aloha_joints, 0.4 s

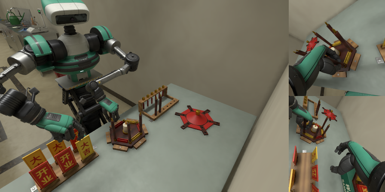R joints 69 61 -55 80 102 -74 -43, 538 -322 241, 0 1 -100, 56 83 1, 52, tips 15 13 124, 24 80 125, 6 81 125, -10 40 66, -22 39 59. L joints 72 8 -93 95 34 -98 108, 435 -72 93, 1 -1 -100, -93 -36 0, 6, tips 15 -34 124, 23 -53 124, 6 -57 124, -10 -43 56, -22 -42 51. Torso joints 348. Base. Camera 1018 -415 689, -57 61 -55, 73 68 -1
[1.250, 0.138, -1.619, 1.658, 0.592, -1.708, 1.887, 0.06, 0.015, -0.034, 0.124, 0.023, -0.053, 0.124, 0.006, -0.057, 0.124, -0.010, -0.043, 0.056, -0.022, -0.042, 0.051, 1.199, 1.073, -0.958, 1.392, 1.779, -1.296, -0.749, 0.54, 0.015, 0.013, 0.124, 0.024, 0.080, 0.125, 0.006, 0.081, 0.125, -0.010, 0.040, 0.066, -0.022, 0.039, 0.059, 0.348, 0.000, 0.000, 0.000]

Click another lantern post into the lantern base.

[1.254, 0.147, -1.607, 1.682, 0.597, -1.728, 1.886, 0.00, 0.017, -0.052, 0.118, 0.022, -0.048, 0.122, 0.006, -0.049, 0.121, -0.011, -0.042, 0.056, -0.022, -0.042, 0.051, 1.201, 1.076, -0.957, 1.397, 1.780, -1.297, -0.746, 0.54, 0.015, 0.013, 0.124, 0.024, 0.080, 0.125, 0.006, 0.081, 0.125, -0.010, 0.041, 0.065, -0.021, 0.039, 0.059, 0.347, 0.000, 0.000, 0.000]
